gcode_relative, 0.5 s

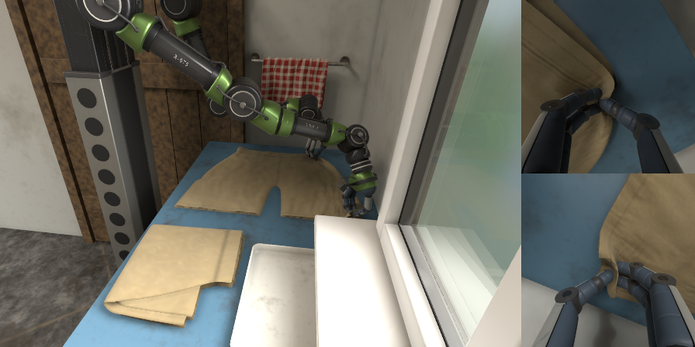R 734 -150 17, 0 0 -100, -58 81 0, 0, tips 0 0 143, 12 18 145, -12 15 146. L 613 250 18, 0 0 -100, 76 66 0, 0, tips 0 -3 141, 12 -17 145, -12 -14 146. Base. Camera 546 -990 597, -12 87 -48, 99 15 2

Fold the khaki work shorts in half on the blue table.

T1 G91 G1 X-0.9 Y0.5 Z2.0
T2 G91 G1 X-1.1 Y-0.9 Z0.0
